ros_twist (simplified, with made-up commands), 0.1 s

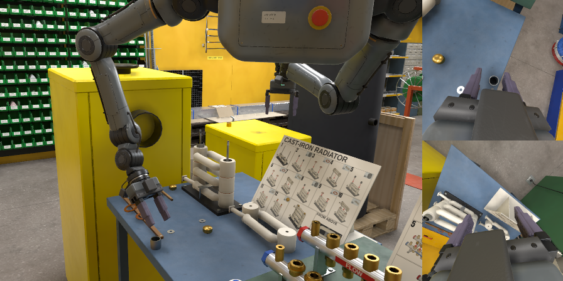R 534 6 347, 0 0 -100, 0 -100 0, 94. L 35 345 91, -36 -56 -74, -84 55 -1, 49. Base. Camera -940 15 608, 95 17 -26, 18 -98 3

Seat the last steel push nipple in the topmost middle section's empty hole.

right_twist: {linear: {x: 0.000, y: 0.000, z: 0.000}, angular: {x: 0.00, y: 0.00, z: 0.00}}
right_gripper: {position: 0.094}
left_twist: {linear: {x: -0.033, y: 0.010, z: -0.050}, angular: {x: -0.04, y: 0.01, z: 0.00}}
left_gripper: {position: 0.049}
cmd_vel: {linear: {x: 0.000, y: 0.000}, angular: {z: 0.00}}
